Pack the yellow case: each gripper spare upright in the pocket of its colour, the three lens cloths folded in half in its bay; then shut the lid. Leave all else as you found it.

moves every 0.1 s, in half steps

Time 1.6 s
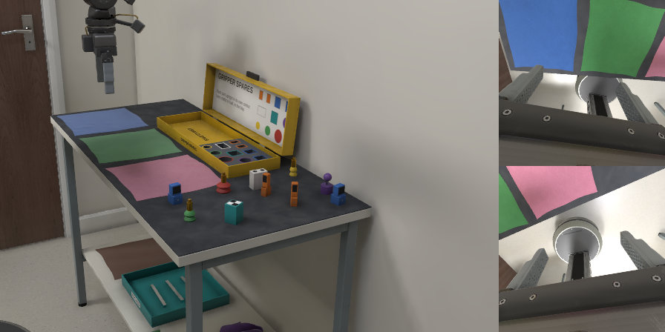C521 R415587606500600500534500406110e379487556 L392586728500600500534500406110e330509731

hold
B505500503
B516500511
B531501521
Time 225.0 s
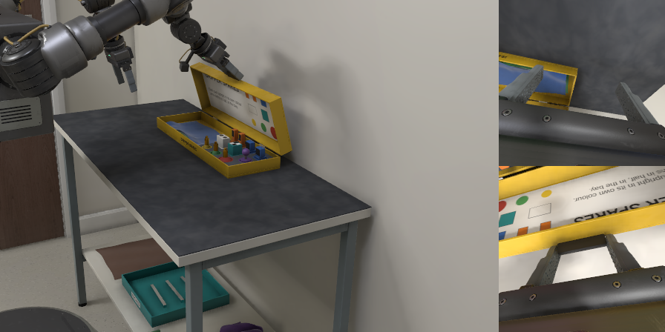C521 R491601708565568535452500588070e453531628 L405618734522597513452499588110e346523758

R453508475498500504500e494484496
R453510475
R453514475
R455518477
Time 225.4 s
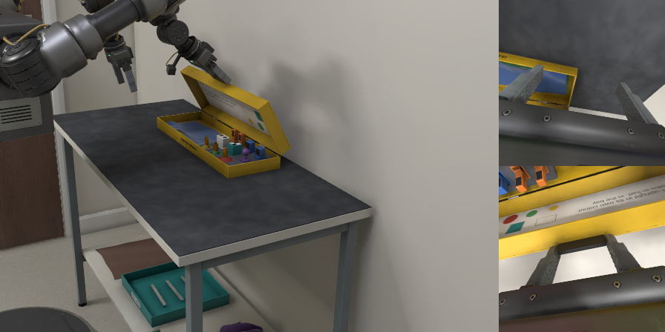C521 R482604703564569535452500588070e452528627 L405618734522597513452499588110e346523758

R455520477498502504500
R457524477
R457526477
R459530479498500502500e491502515
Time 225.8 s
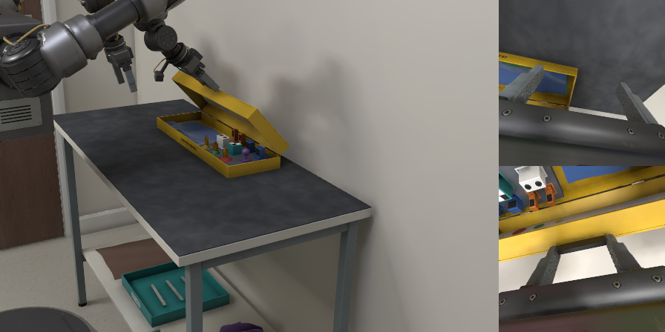C521 R473608698563570534453499588070e452529628 L405618734522597513452499588110e346523758

R461532482e483494519
R461534482498500502500e477490523
R463536482e481498523
R467538484498502504500e489508521
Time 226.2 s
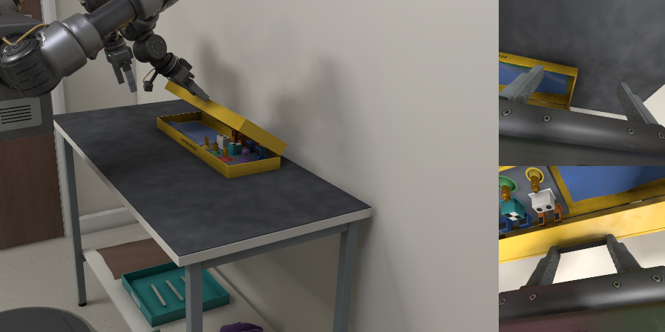C521 R467614695563570534452500588070e448528632 L405618734522597513452499588110e347523758

R469540486
R471540488
R473538488
R478534493500500502500
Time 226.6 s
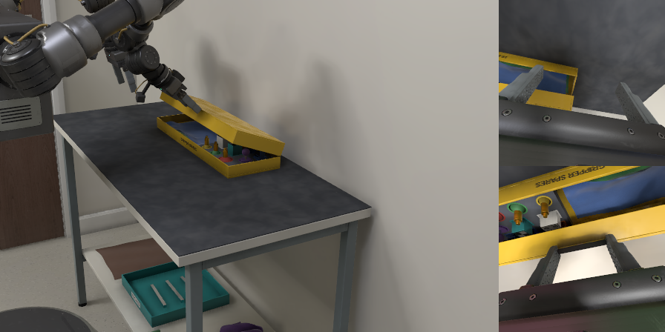C521 R461623691562571533452500588070e447532636 L406618734522597513452499588110e347523758

R480532493
R482530495
R484530495
R484530495
